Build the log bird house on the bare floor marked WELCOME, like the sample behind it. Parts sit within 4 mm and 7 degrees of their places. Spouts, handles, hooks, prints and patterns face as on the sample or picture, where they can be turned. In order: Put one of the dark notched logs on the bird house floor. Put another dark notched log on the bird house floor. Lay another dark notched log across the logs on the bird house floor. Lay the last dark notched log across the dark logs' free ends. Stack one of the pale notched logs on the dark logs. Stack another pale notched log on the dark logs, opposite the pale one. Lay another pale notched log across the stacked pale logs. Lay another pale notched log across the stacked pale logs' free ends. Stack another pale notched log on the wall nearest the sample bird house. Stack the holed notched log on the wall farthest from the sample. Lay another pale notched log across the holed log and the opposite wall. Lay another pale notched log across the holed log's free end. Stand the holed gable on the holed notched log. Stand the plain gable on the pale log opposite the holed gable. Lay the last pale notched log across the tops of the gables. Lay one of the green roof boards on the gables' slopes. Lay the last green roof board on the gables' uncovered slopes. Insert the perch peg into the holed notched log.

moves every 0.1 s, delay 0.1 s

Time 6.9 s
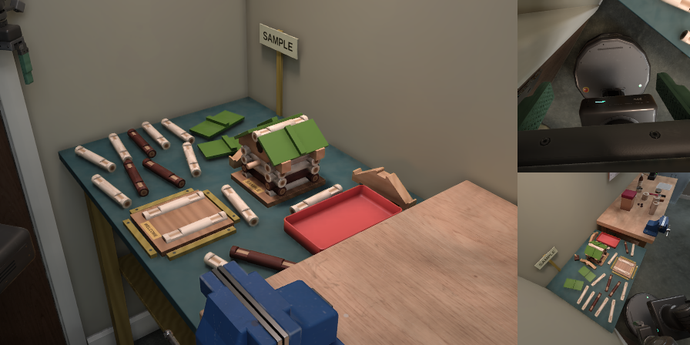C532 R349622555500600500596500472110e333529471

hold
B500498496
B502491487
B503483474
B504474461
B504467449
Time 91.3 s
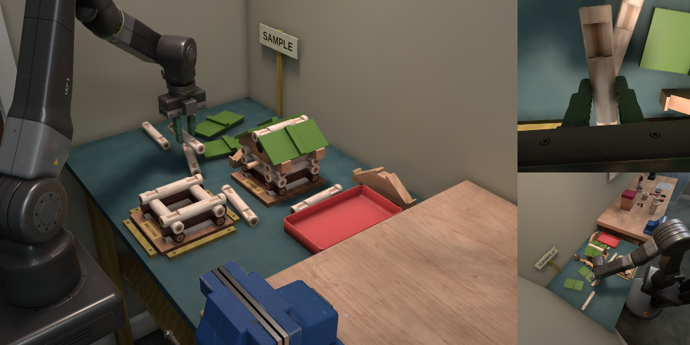C532 R453664553500600501581500559024e413542495

R515487451500501500500
R514487451
R514487451499501500500
R515488451
R515489451
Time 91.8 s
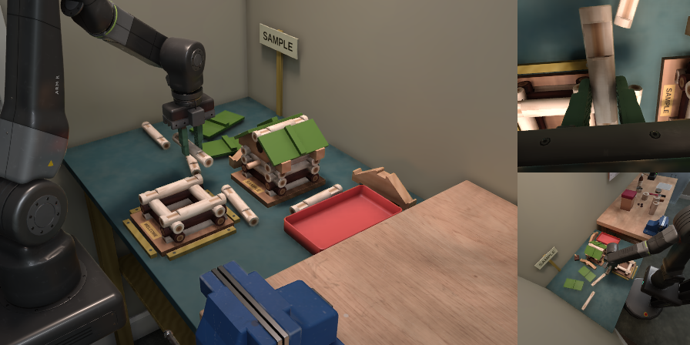C532 R460658529500600501582500558024e412536480

R514491452500501500500
R511502460
R509514471
R505519485
R502516495
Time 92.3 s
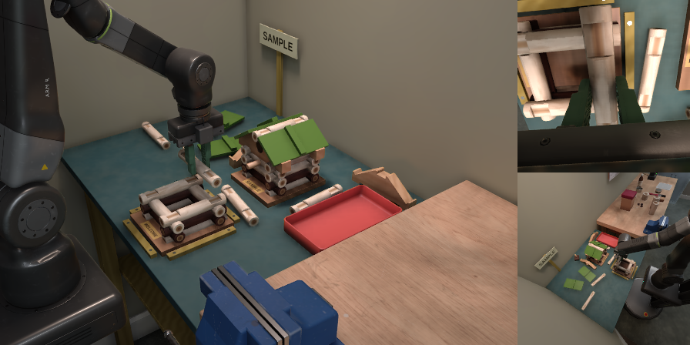C532 R466659505499600501582500557024e413534470

R500508499
hold
R499500500
hold
hold
hold
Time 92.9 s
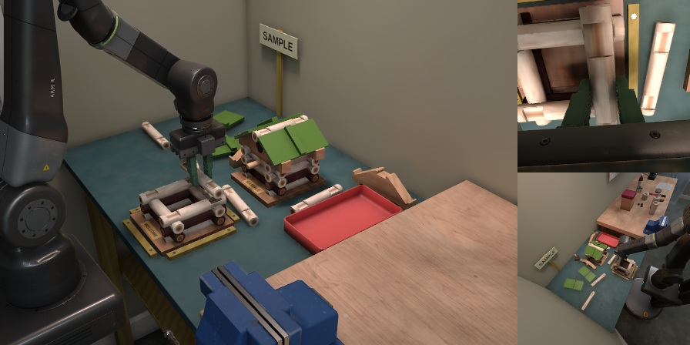C532 R466662505500600500582500557024e415534471

hold
hold
R499500500
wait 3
R500504500
R501509500
R501510499
R500509499
R499508499
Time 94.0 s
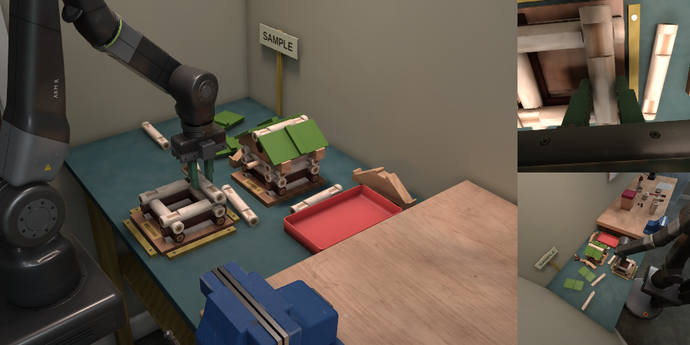C532 R467666505500600500582500557024e417535474

R499506500500500499522
R499503500
R500501499500500500500
hold
R500499500
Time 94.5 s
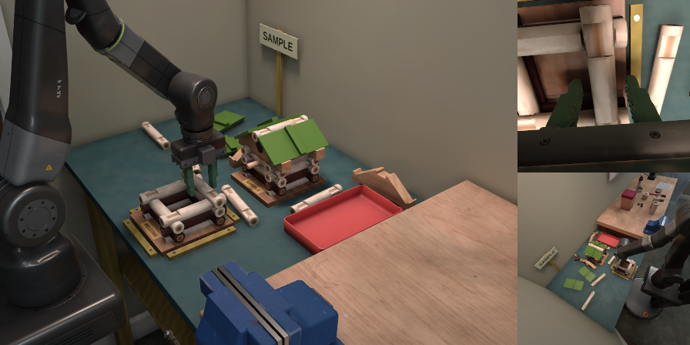C532 R466668505500600500582500557046e418536476

R499499500
hold
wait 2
R500493499
R499484500
R498474503500501500500
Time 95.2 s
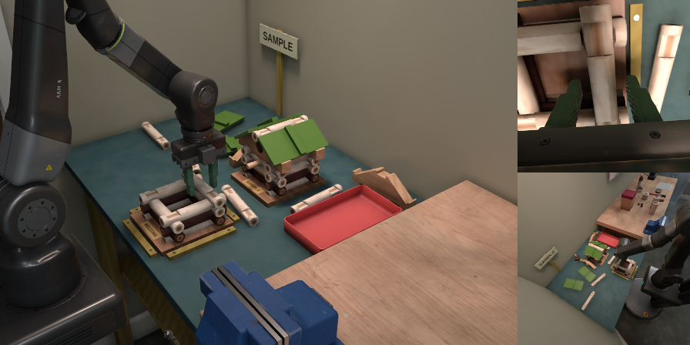C532 R467667505500600500582500557046e418536475

R497470509500502500492
R494475523500504500500
R490486536500506500500
R489499544500507500500
R488509545500507500500
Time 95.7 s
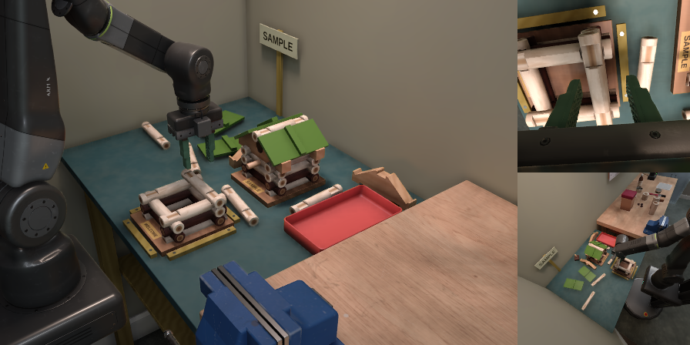C532 R464655515500600500585500552039e411534472

R488514545500507500500
R488514545501507500500
R488513545501508501500
R488513545500508501500
R488514545500507500500
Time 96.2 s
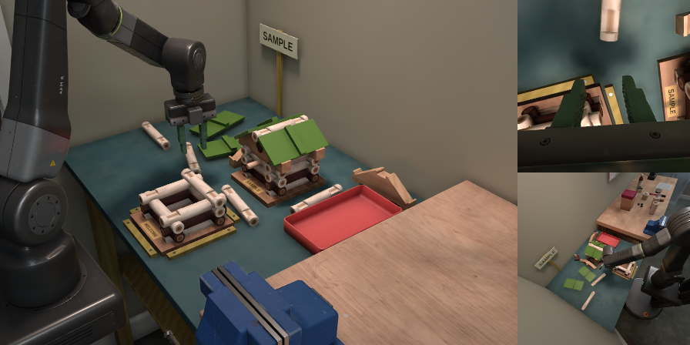C532 R458661540500600500592500539038e414540489

R488514543501507500500
R490514536501506500500
R493515528501505500500
R496515516
R498513505
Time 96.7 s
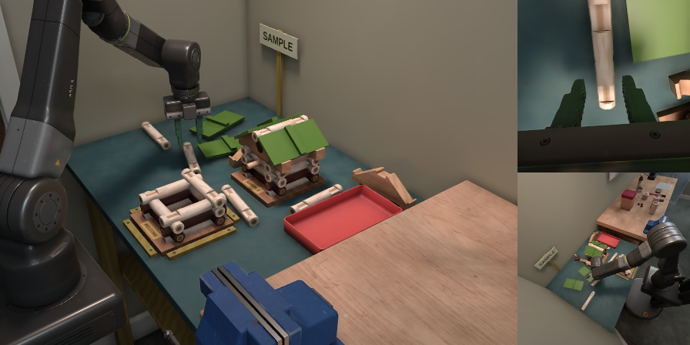C532 R453670562500600499596500528038e415549506

R499507500
hold
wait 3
R500499498
R501499497
hold
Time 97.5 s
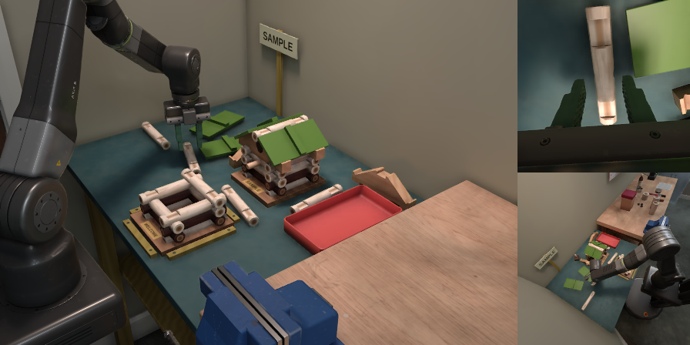C532 R453674564500600500596500527038e415551508

hold
hold
R499505499
R499512499500501500500
R500518499
R500519499
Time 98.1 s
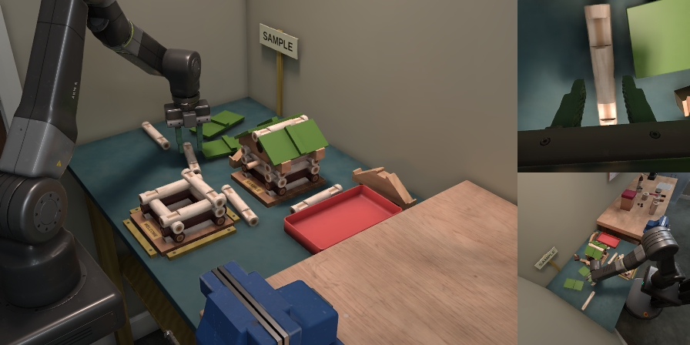C532 R453676564500600500596500527038e416552510

R500515499
R499511499
R500505499
hold
hold
